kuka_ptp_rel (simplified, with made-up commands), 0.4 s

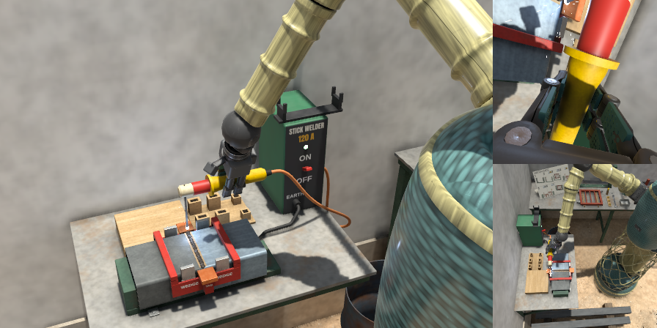R joints 125 15 15 107 -103 -29 26, 791 -251 212, 37 -19 -91, 82 -40 42, 31. Torso joints 769. Base. Camera -63 582 1049, 58 -61 -55, -73 -69 -1

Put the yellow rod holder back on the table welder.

PTP_REL {A1 1.43, A2 0.08, A3 -0.09, A4 0.60, A5 1.68, A6 -0.05, A7 -1.53}
GRIP(0.0)
